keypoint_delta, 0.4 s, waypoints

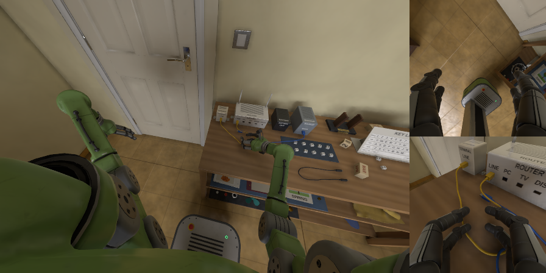R 249 677 482, -40 58 71, 87 0 49, 26, tips 18 -21 146, 18 21 147, -18 21 147, -18 -21 146. L -417 542 368, 2 100 7, 85 -5 52, 126, tips 18 74 147, 18 -74 147, -18 -74 147, -18 74 147. Base. Camera 705, 0 80 60, 100 0 0

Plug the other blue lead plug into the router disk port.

R448500469507500505501500499t500501500i500500500m500501500r500499500 L500500500500500500500500500 B500500500
